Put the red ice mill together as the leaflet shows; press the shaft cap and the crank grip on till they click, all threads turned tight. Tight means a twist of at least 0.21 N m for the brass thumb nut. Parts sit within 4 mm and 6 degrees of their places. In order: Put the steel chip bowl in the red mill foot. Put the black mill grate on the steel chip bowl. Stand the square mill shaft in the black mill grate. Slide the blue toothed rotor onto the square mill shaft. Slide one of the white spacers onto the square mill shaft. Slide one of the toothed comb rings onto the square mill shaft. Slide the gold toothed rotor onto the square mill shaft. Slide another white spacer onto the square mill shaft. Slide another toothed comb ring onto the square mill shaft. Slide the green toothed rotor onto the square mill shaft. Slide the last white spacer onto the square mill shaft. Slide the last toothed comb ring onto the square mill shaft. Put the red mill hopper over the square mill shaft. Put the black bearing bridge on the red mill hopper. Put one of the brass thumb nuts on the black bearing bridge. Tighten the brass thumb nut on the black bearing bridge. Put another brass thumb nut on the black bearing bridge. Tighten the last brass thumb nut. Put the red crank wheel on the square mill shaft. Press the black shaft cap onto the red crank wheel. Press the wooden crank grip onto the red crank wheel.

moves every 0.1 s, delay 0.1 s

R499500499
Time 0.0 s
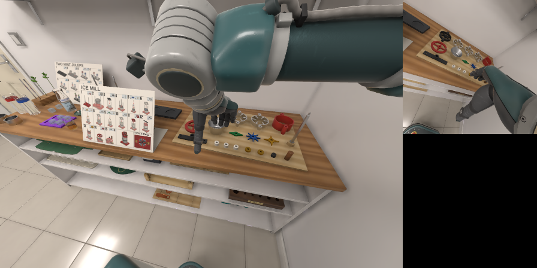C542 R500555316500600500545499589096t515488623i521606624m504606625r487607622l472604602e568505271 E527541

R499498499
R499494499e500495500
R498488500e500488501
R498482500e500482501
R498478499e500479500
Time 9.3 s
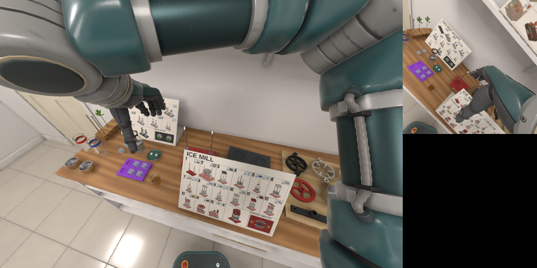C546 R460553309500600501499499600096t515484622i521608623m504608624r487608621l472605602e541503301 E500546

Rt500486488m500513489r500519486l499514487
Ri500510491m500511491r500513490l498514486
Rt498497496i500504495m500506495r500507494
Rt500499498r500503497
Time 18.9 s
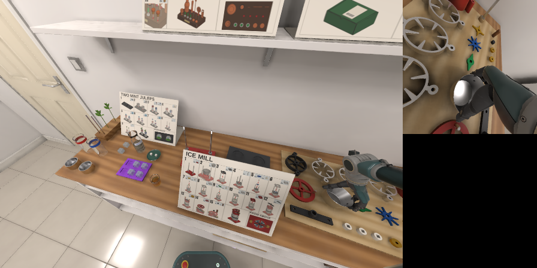C546 R654660309478597504581521445096t514487623i522602625m504596625r488595622l472596607e617560257 E500546

hold
hold
hold
hold
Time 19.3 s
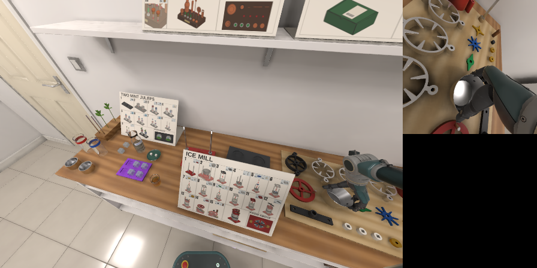C546 R654661309478597505581521445096t514487623i521602626m504595625r488595622l472596607e617560257 E500546

R498502499
R498500499
R498497498
R499492498
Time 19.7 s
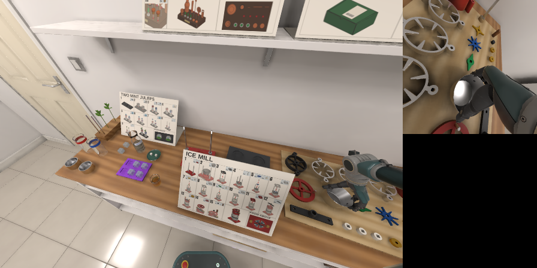C546 R654660309478597505581521445096t514487623i521602626m504595625r488595622l472596607e617560258 E500546

R499485499
R499481499
R499482499t501517502i500493501m500494500r500497500l500497501
R498486499t501509501i500495500r500496500
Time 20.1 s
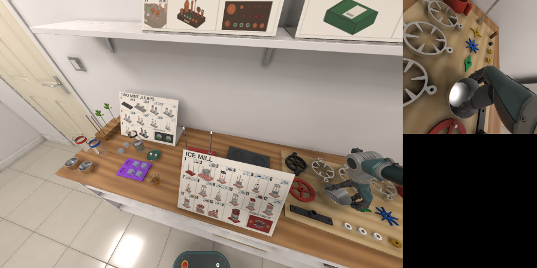C546 R654656309478598504581520445068t515508627i521593628m504589625r488595622l472596607e617559255 E500546

R498492499t500507500i500496500m500497500r500496500l500497501
Rt500504499i500497499m500498499l500498501
Rt500500499i500499499
R499499499t500495499i500501499r500498500l500498501
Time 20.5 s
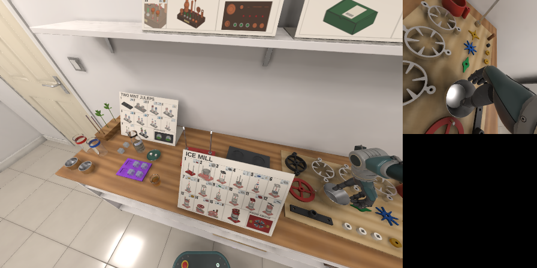C546 R654652309478598504581520445054t515518628i521587628m504586625r488590622l472592608e618558253 E500546

Rt500498499i500500499m500498500r500497500l500497501
Rt500501499i500498499r500497500
Rt500505498i500496499m500497500r500497500l500497500
Rt500485498i500504499m500498501r500497500l500497500
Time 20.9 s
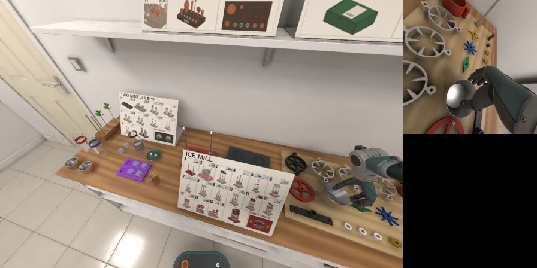C546 R654652309478598504581520445054t515516626i521586626m504584625r488588622l472589609e618558253 E500546

Rt500489498i500500499m500496500r500495500l500495500
Rt500496499i500497500m500495501r500495500l500495500
Rt500502499i500496500m500495500r500495500l500495500
Rt500505500i500495500m500495500r500495500l500495500
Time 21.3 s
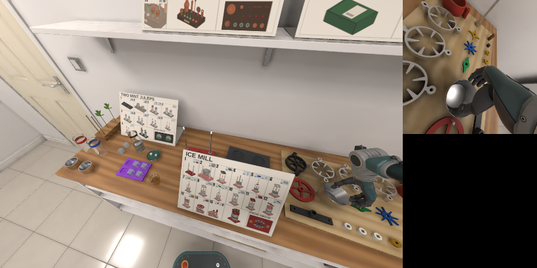C546 R654652309478598504581520445060t515507624i521585625m504579625r488583622l472583609e618558253 E500546

Rt500505500i500496500m500495500r500495500l500495500
Rt500505500i500495500m500495500r500495500l500495500
Rt500505500i501500500m500495500r500495500l500495500
Rt500505500i500501500m500495500r500495500l500495500
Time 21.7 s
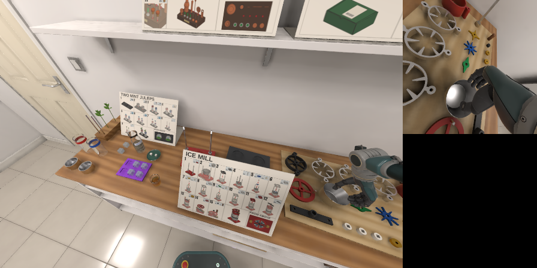C546 R654652309478598504581520445048t515513624i521580626m504573625r488577622l472577609e618558253 E500546

Rt500505500m500495500r500495500l500495500
Rt500505500m500495500r500495500l500495500
Rt499504500m500495500r500495500l500495500
Rt499504500m500495500r500495500l501495500
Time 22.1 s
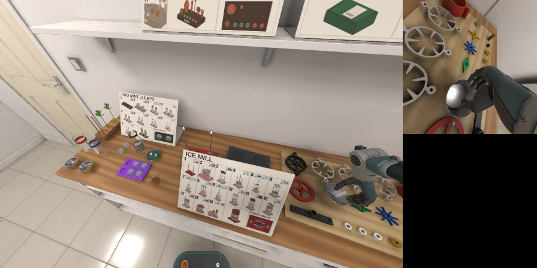C546 R654652309478598504581520445039t516519624i521580626m504567625r488570622l472571609e618558253 E500546

Rt500504500m500495500r500495500l501494500
Rt500505500m500495500r500495500l500495500
Rt500505500m500495500r500495500l500495500
Rt500505500m500495500r500495500l500495500
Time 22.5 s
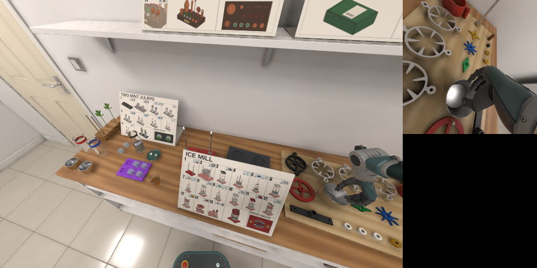C546 R654652309478598504581520445031t515524624i521580626m504560625r488564622l473564609e618558253 E500546

Rt500505500m500495500r500495500l500495500
Rt500505500m500495500r500495500l500495500
Rt500505500m500495500r500495500l500495500
Rt500505500m500496500r500495500l500495500
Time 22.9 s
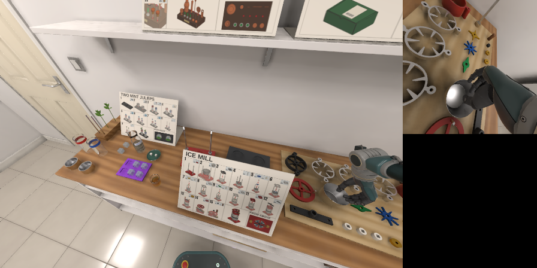C546 R654652309478598504581520445022t515530624i521580626m504554626r488558622l472558609e618558253 E500546

Rt500505500r500495500
Rt500505500
Rt500505500
Rt500505500
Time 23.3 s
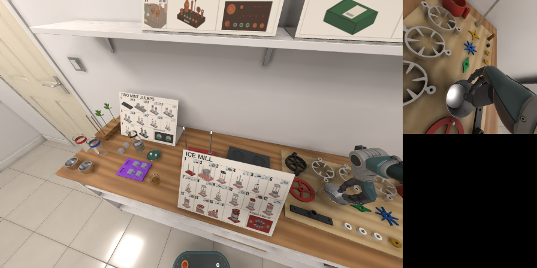C546 R654652309478598504581520445014t515536625i521580626m504550626r488552622l472553609e618558253 E500546

Rt500505500
Rt500503499i500498500m500499499r500508500l500506500
Rt501510496i500493499m500497498r500507500l500508500
Rt502517492i500488498m500495497
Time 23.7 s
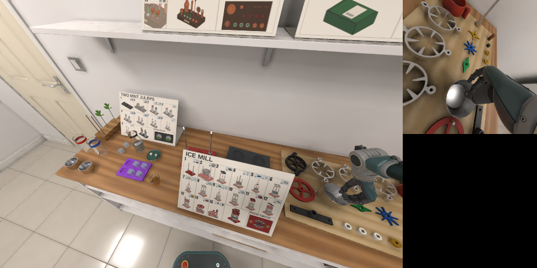C546 R654652309478598504581520445009t515542624i521580626m504550625r488553622l472554609e618558253 E500546

Rt502518492i500489499
Ri500494499m501496498
Rt498485506i500503501m500504502r500498500l500498500
Rt497485507i500498501r500495500l500494500
